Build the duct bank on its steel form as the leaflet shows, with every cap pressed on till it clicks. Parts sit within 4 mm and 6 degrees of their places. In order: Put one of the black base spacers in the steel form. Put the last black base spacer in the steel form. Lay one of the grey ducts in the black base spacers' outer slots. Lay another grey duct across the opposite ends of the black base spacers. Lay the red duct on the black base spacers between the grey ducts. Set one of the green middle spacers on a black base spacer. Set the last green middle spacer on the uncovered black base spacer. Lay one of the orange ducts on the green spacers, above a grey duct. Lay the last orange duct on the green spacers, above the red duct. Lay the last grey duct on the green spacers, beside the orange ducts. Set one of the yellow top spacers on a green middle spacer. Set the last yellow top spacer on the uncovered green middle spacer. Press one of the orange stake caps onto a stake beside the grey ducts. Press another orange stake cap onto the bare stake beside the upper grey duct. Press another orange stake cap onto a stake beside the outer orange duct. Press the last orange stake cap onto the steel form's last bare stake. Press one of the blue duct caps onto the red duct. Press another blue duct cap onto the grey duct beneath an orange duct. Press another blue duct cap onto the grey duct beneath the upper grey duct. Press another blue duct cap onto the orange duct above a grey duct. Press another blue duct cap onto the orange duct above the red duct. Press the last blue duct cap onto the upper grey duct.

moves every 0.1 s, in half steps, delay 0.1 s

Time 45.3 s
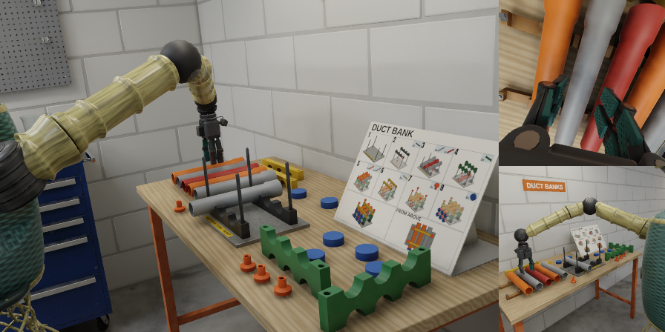C515 R453611689501600500544500410054e451513576

R500544500
R498548501
R496544501
R498534501
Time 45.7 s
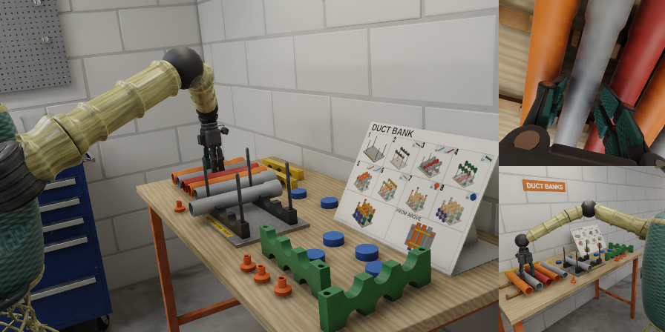C515 R452621690500600500544499410054e452518578

R500524500
R500516500
R498508501
hold
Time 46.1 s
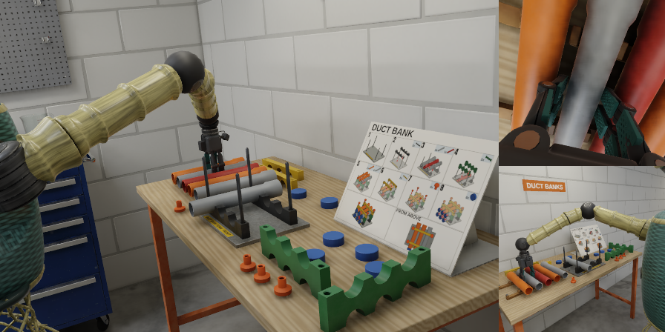C515 R452625690500600500544499410054e452520578

hold
R500500500500500500485
hold
R500500500
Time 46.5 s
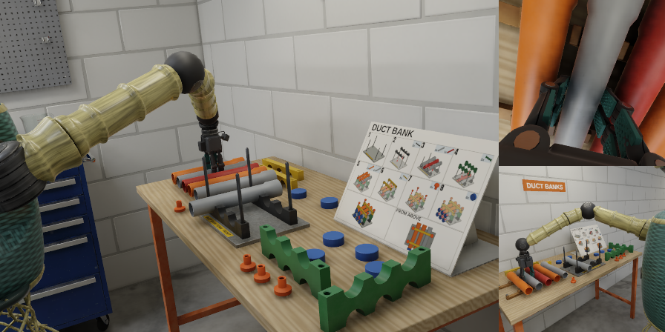C515 R452625690501600500544499410047e452520579

hold
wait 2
R500480500
R500458500
R498442501
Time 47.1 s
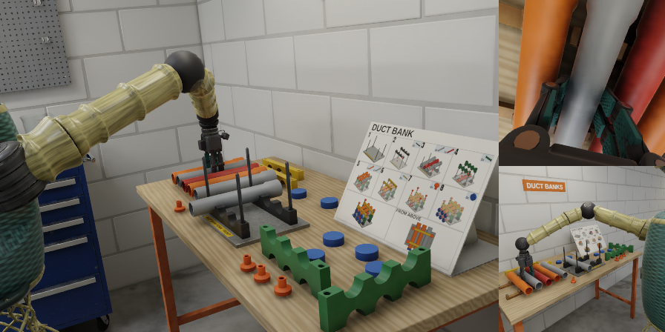C515 R453621690500600500544500410047e452518578

R497436499
R502436493505502490500
R507434483511504477500
R514412466519506464500e503418435
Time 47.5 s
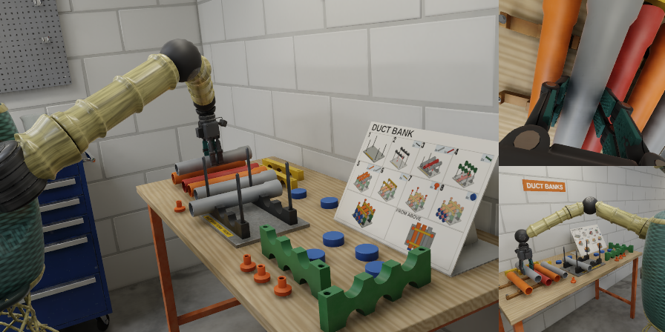C515 R453607688509600504543500409047e450507573

R519388451525506456500e513412409
R525380438529500456500e501396396
R526384428530496458500e486388391
R527390417528490463500e488400377
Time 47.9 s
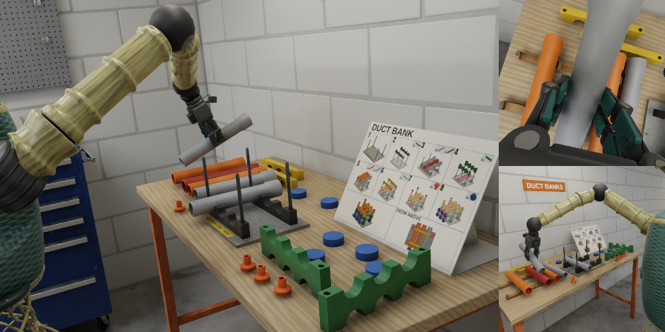C515 R459583675540588525543506410047e450485551

R530400409524486471500
R537414399520482478500
R538426390516480486500
R536436384512478492500
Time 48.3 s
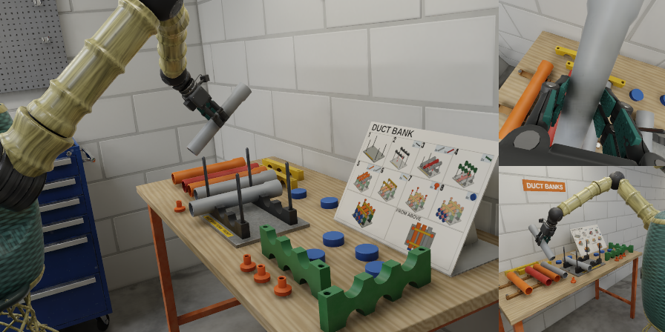C515 R466563653550574545556512418047e453472518

R538448383505478496500
R541458378499480503500
R543468373492482509500
R543476371488486515500
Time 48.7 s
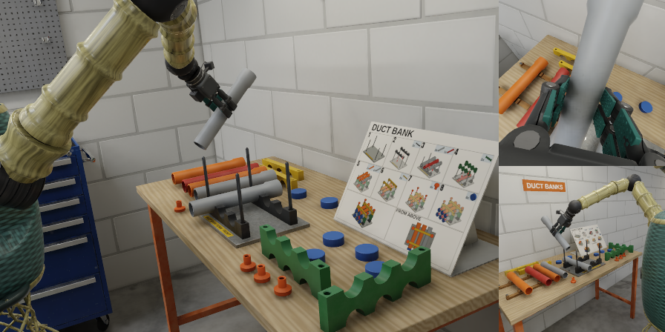C515 R474554626541574554569514428047e460479480

R543486371482490517500
R542498369475496521500
R542510369470502525500e513566409
R541526372467510528500e530592428
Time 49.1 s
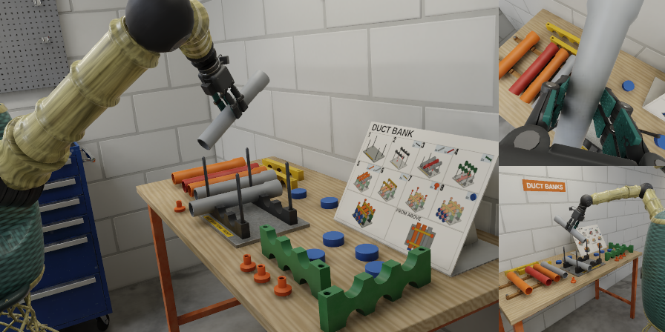C515 R484553598527586543569513429047e464494453

R540544376464516529500e545616451
R536564388462520530500e536598471
R531576405462524530500
R518574430467526526500
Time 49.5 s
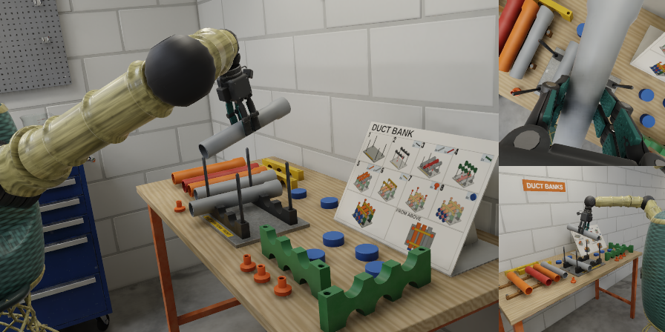C515 R491564575513597520558509419047e470512445

R510562454473522520500
R504544475481516513500
R502526487487510506500
R500510494492504503500
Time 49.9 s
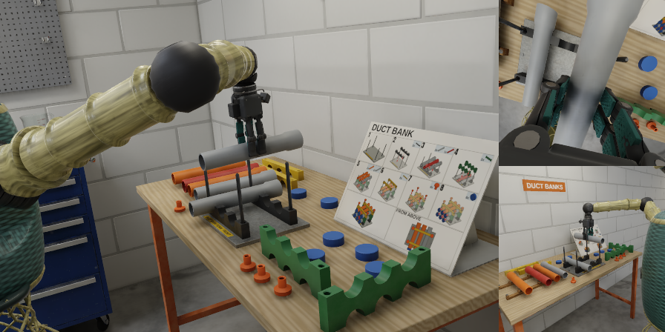C515 R493577566501600501544500410047e472515446

hold
hold
hold
hold
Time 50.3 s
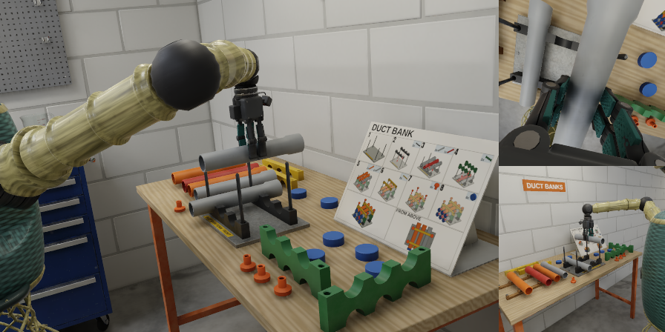C515 R493577565501600500544499410047e472515447

hold
hold
R496498501
hold
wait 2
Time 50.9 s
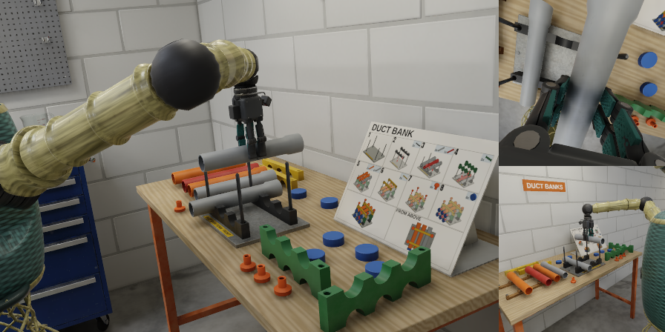C515 R493577565501600500544499410047e472515447

R501518502
R499542503
R499572503
R499594503
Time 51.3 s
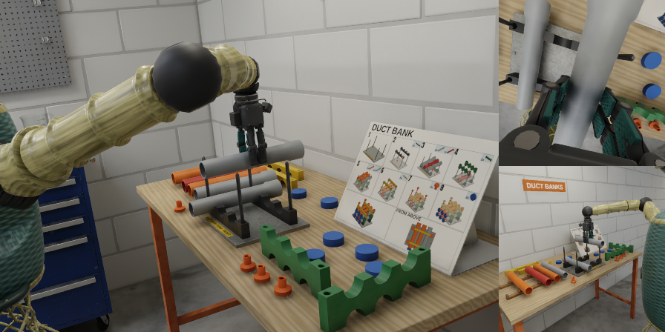C515 R493586566501600499544499410047e473517448

R500606500
R498604501
R498588501e514532504
R498570501502500499500e511528502
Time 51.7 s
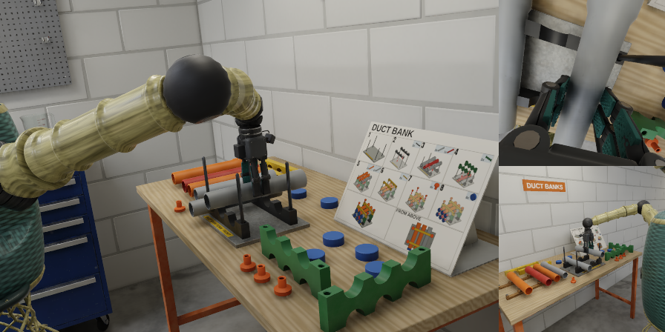C515 R493609566501600499544499410047e476523450

R498552501e508516504
R497538499
R498528501
R498520501
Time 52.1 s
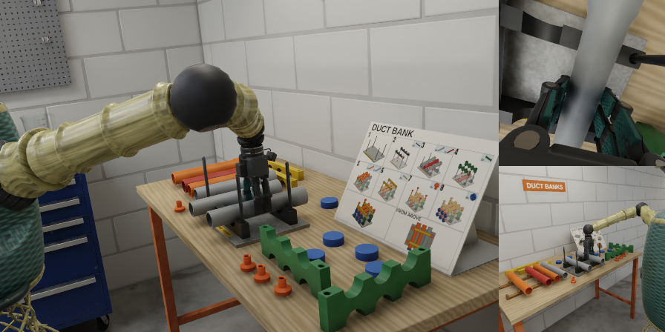C515 R493619566501600500544500410047e478526451

R498510501
R498502501500500500510
hold
hold
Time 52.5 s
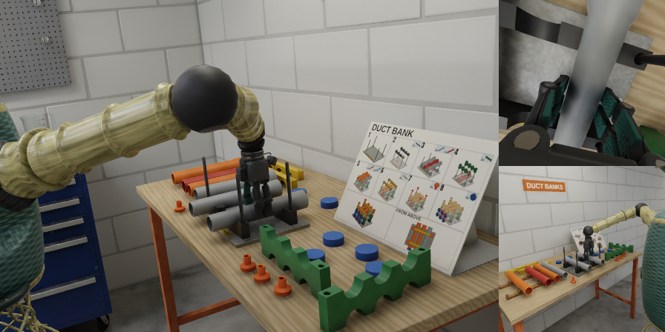C515 R493620566500600500544500410057e478526452

hold
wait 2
R498478501
R500458500
R499444498
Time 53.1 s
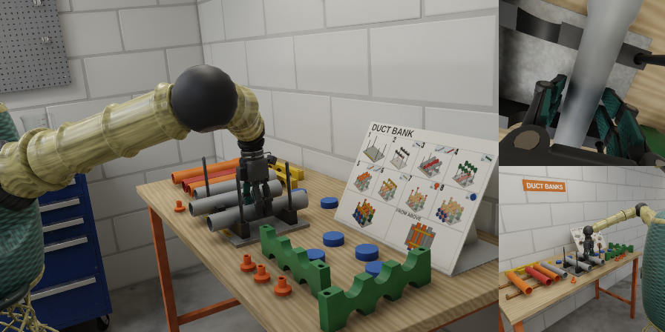C515 R493617566501600500544500410058e477525451

R498438501
R494436513
R489434529
R483420555
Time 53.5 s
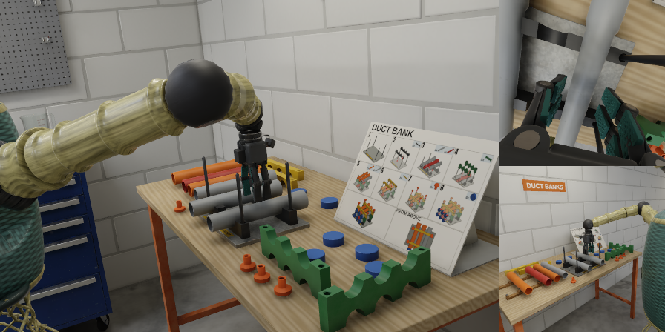C515 R493604567501600500544500410058e476520451

R476406578
R468414598
R464428612500500500496
R464444622
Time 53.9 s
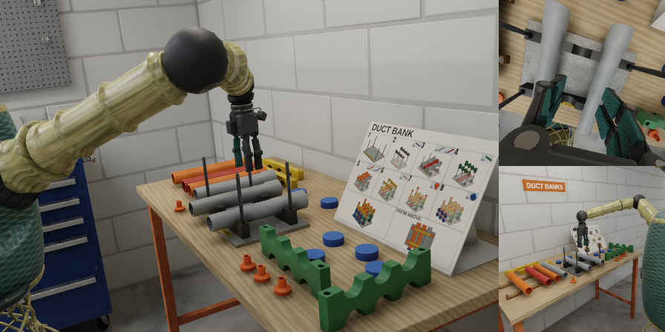C515 R487586585501600500544499410057e474503471

R461460627
R458476631e491468628
R458488631
R459500632
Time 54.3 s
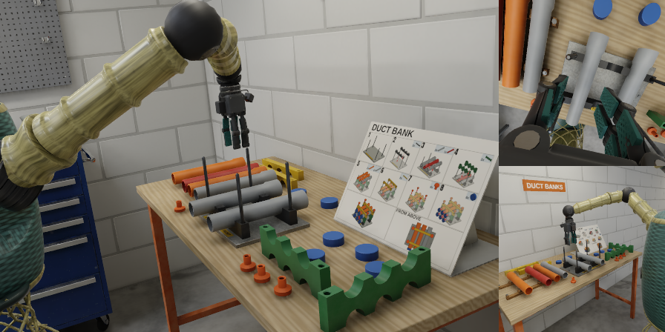C515 R478578613501600499544499410053e472495500

R459508632503500501500
R460520630
R462532629
R464550622
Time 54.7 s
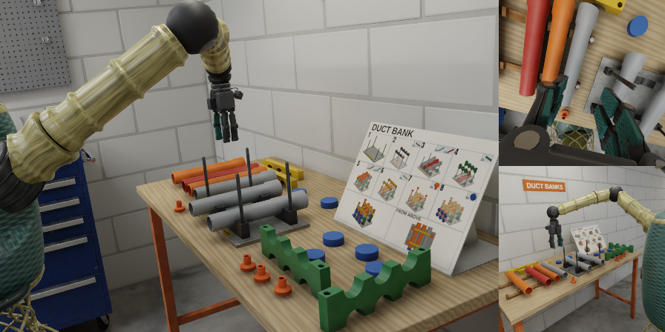C515 R469581642500600499544500410053e467495529

R465564615
R471578601
R476588584
R483584561
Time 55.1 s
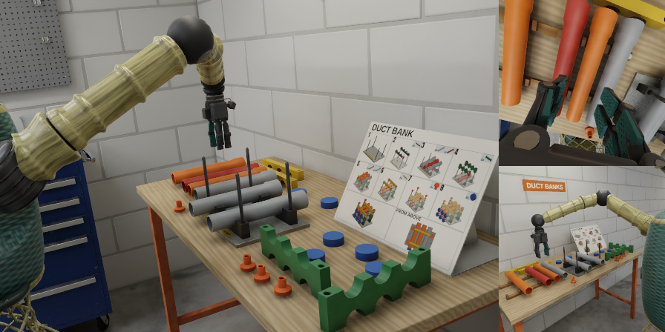C515 R462595666500600499544500410054e462504553

R490570539
R497550522
R499532511
R501514504
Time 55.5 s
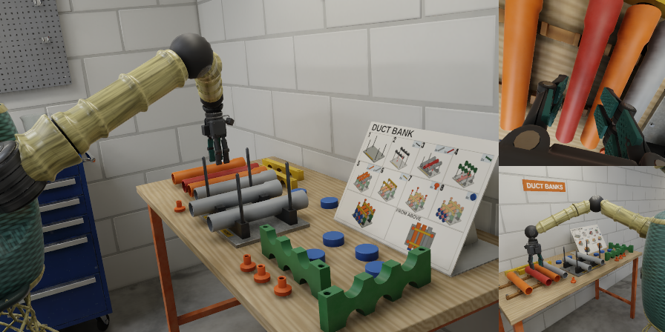C515 R459609675500600500544500410054e461511561

hold
R500498500500500500500
R500500500
R502504499
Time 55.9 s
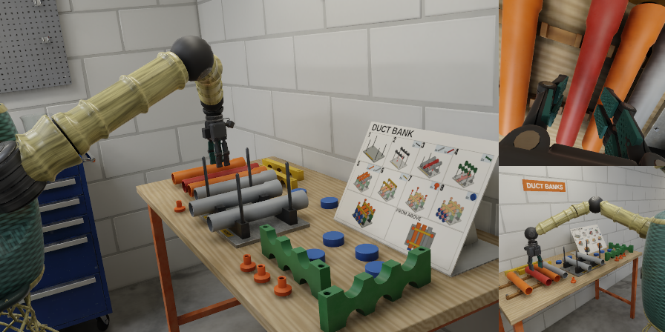C515 R459610675500600500544500410053e461511562

R503514497
R501526496
R499540498
R500550500
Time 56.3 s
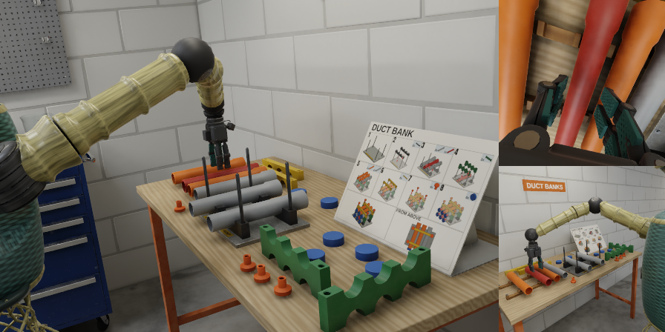C515 R460614674500600500544500410053e462514562

R500546500
R500534500
R498522501499500498500
R498516501
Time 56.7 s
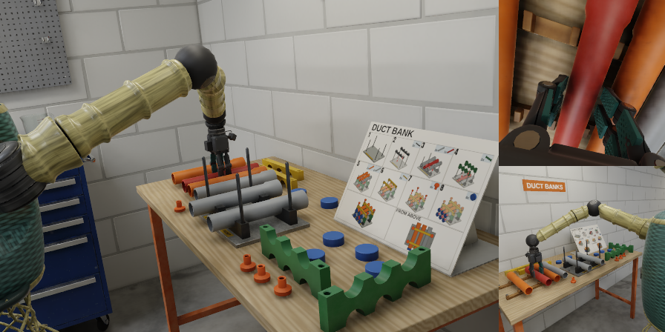C515 R460622675500600500544500410054e462517564

R498508501
hold
hold
R498500501500500500485
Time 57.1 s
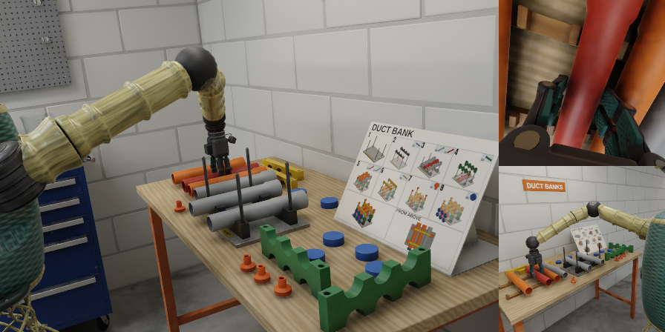C515 R460625674500600500544499410054e462518564

hold
hold
hold
hold
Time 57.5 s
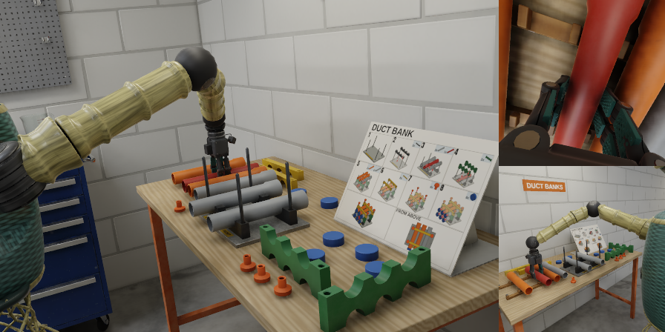C515 R459625675500600500544499410047e462518565

hold
R500480500
R500458500
R500442500
R498436501502500499500
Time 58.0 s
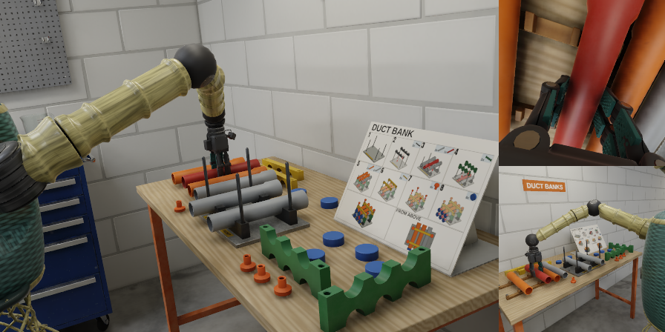C515 R460618675500600500544499410047e461515563

R496438495505504490500
R495440485512506479500
R490420470522506465500e501428434
R490394457531506456500e509426408
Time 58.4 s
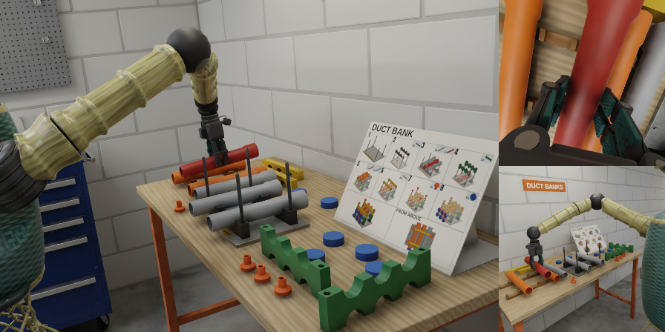C515 R459603671516598509541502409047e460502554

R490382446538500455500e497410393
R489378436539492459500e487404382
R493384424536484469500e494422365
R500394413531480479500e509452347
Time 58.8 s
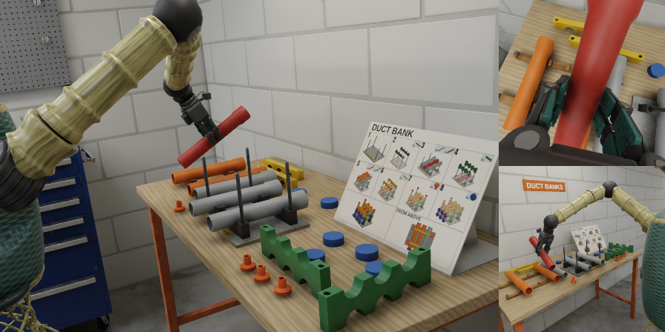C515 R457578658543582538548515413047e459483528

R509410402523476488500
R514424392513474495500
R520444385504476505500
R526462379495478510500
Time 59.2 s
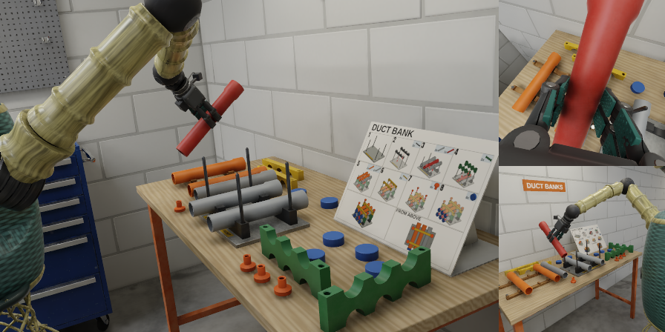C515 R459561634537575555564523426047e465483490

R535480374486482515500
R542494369477488520500
R548508369467496526500
R553524372459504529500
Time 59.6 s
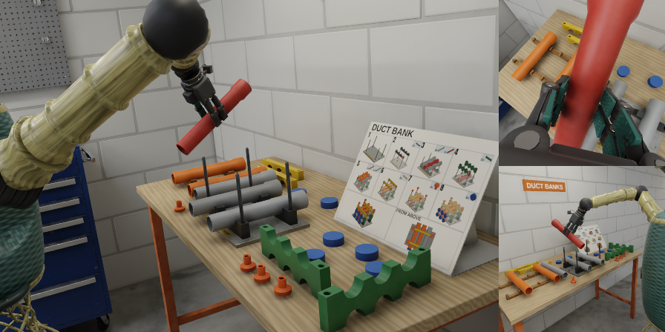C515 R468558606521586546567522429047e468498460

R559544389455514528500e510538467
R562562409450522528500e510516505
R556568434453526524500
R546560461462524517500
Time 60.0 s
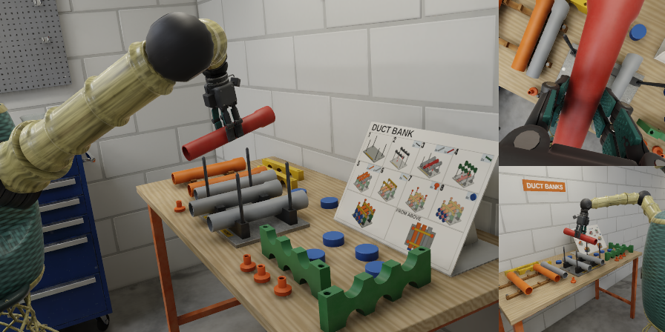C515 R480571585506599514553509415047e470503457

R531542479474518511500
R518526490484512508500
R507512496491506503500
R503504501
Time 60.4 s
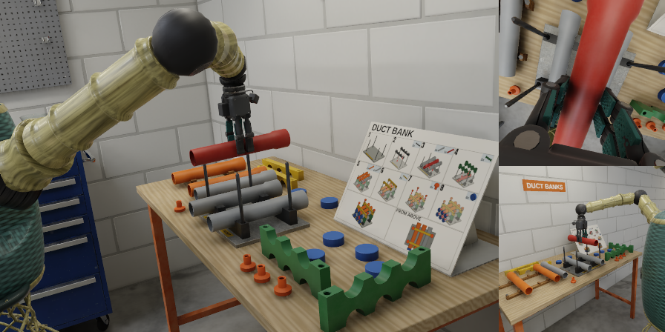C515 R485577582500600500544500410047e471501464

hold
hold
R498518501
R496542501
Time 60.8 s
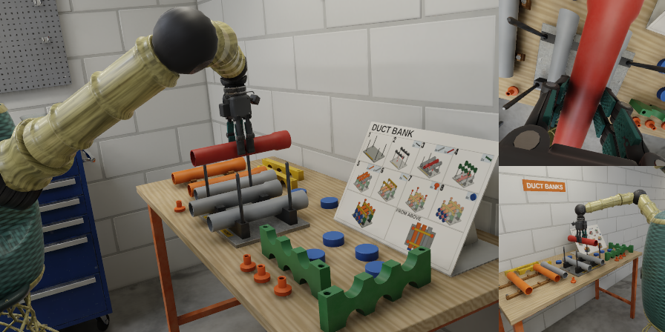C515 R485579582500600500544499410047e472501464

R496572501
R499592503
R500606500
R500604500502500499500
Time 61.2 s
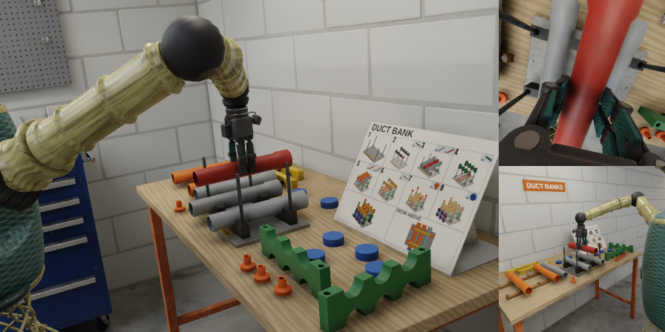C515 R485599582500600499544499410047e475506468

R499588498
R497570499
R498550501
R498538501
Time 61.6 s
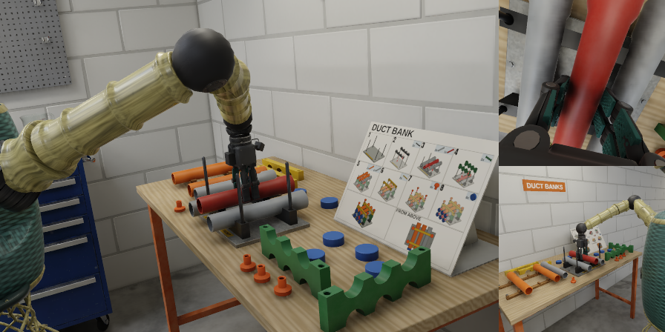C515 R485615582500600500544500410047e478511471

R498528501
R498520501
R498510501
R498502501500500500510
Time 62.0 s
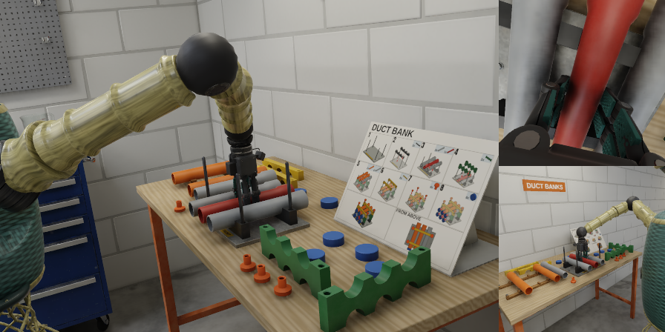C515 R485621582500600500544500410047e479512473

hold
hold
hold
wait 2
R498480501
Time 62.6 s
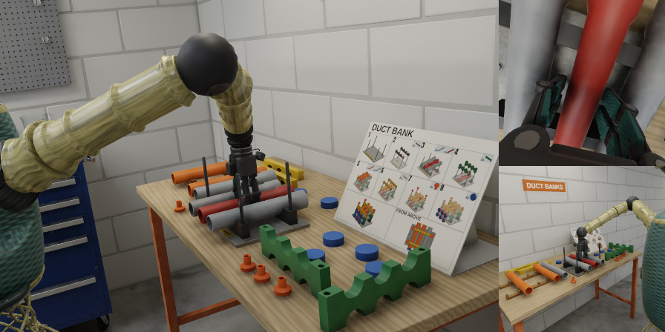C515 R485620582500600500544500410057e479512473

R498462501
R497446499
R498442501e492490484
R507444502
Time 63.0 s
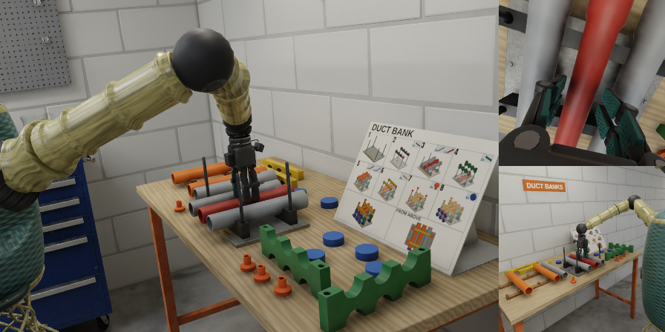C515 R485610582501600500544500410057e477510469

R521448506500500500495
R548436511
R578428518
R603442524
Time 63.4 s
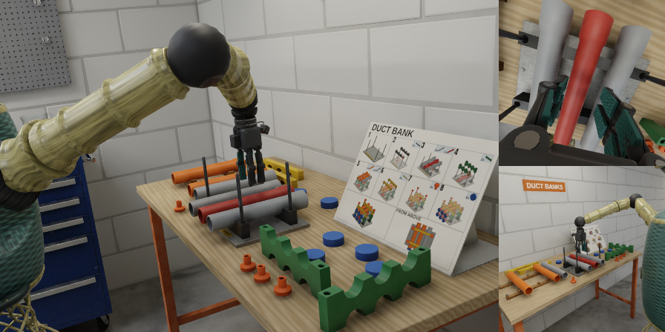C515 R495596585500600501544500410052e476507469

R619466527
R622484524
R615490522
R594494521
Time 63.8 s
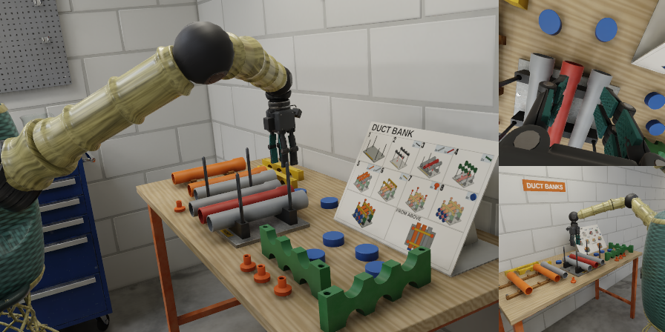C515 R521591590500600500544500410052e478508480

R572496520
R549498515
R528500507
R511500502
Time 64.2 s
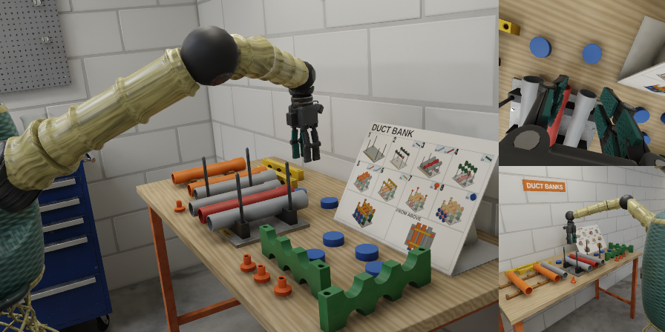C515 R533591593500600500544500410052e479509487

hold
hold
hold
R499500498
B501500494
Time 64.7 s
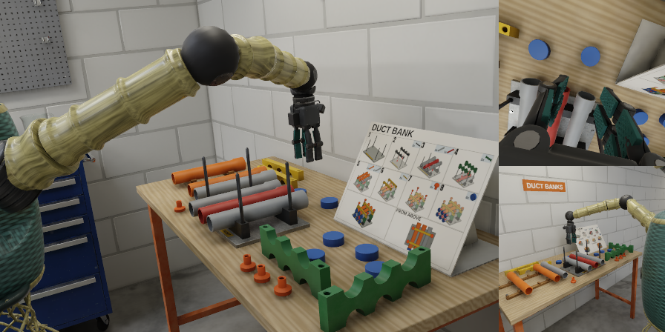C515 R534591593501600500544500410052e479509487

B504500482
B507500468
R501500496 B509500456
R501498496 B511499446
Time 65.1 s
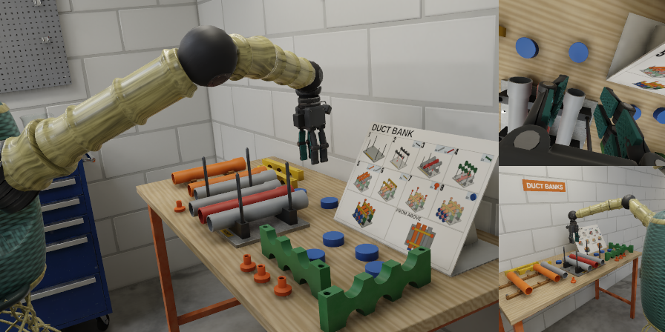C515 R540591578501600500538500407052e478509474

B512499437
R499498498 B514499431
B515499427
B515499425
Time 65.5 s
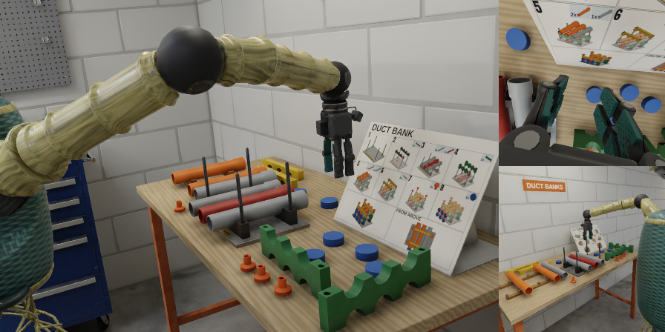C515 R551591535501600500519500402052e469509444

B515499426
B515499429
B513499434
B511499442
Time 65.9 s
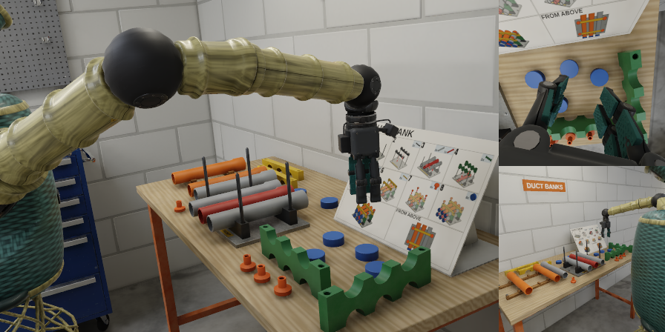C515 R554591490501600500499500400052e458509421

B510499452
B508499464
R500498506 B505500476
R500498506 B502500489
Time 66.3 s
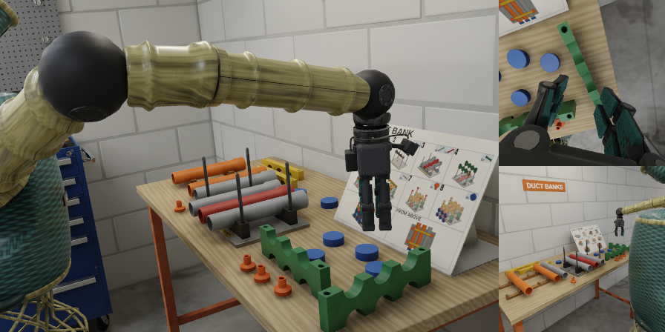C515 R550591455501600500483500401052e443509401

R500498506
hold
hold
hold
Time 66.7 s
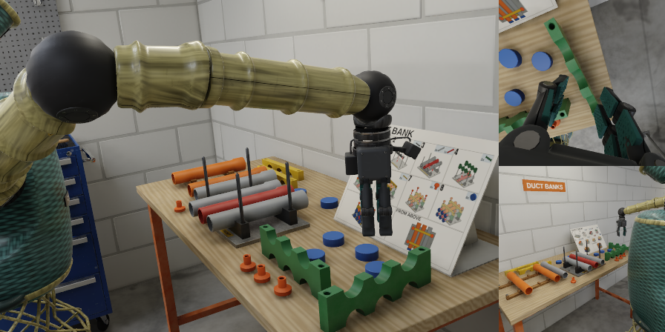C515 R550591453501600500482500402052e443509401

R499506503500490500500
R499514504500478500500
R502528506500460500500
R501540504500446500500
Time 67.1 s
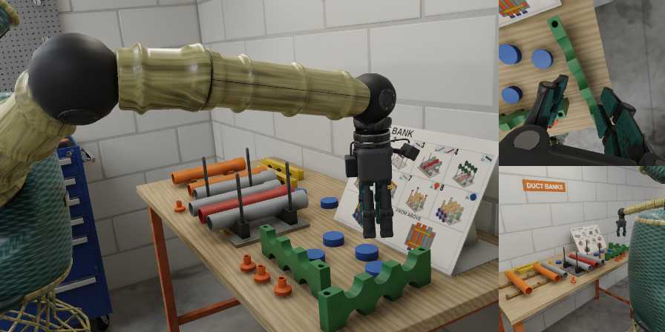C515 R550593454501600500494500400052e444511400

R499546504498440501500
R499544504498440501500
R499536504500448500500
R499528504500460500500
